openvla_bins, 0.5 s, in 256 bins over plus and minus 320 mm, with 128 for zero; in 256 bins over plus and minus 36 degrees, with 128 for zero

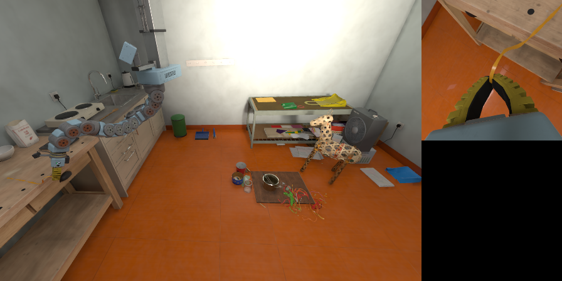R -852 210 919, -26 95 18, -68 -32 66, 0. Base. Camera 1588, -4 -84 -54

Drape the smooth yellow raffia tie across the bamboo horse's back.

128 128 128 128 128 128 1 126 135 146
